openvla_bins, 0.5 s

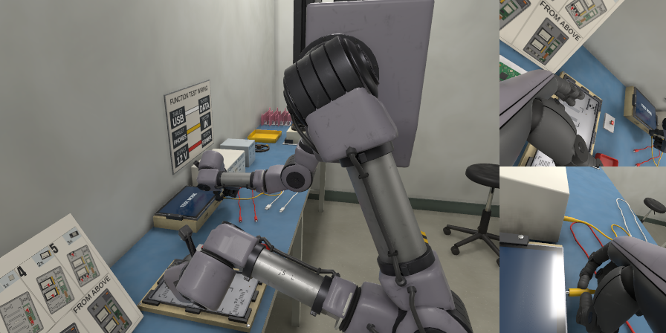R -106 127 1384, -19 86 47, 69 -22 69, 0, tips 12 39 107, 21 54 109, 5 45 63, -12 43 56, -28 40 51. L -113 198 776, 24 -12 96, 80 -53 -27, 96, tips 15 12 123, 26 -105 124, 5 -106 125, -16 -106 122, -40 -102 103. Base. Camera 1440, -3 -94 -35

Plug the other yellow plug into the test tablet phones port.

127 128 129 128 128 128 0 129 128 128 128 128 128 128 128 128 128 128 128 128 128 128 128 128 128 128 128 128 255 128 128 128 128 128 128 128 128 128 128 128 128 128 128 128 128 128 128
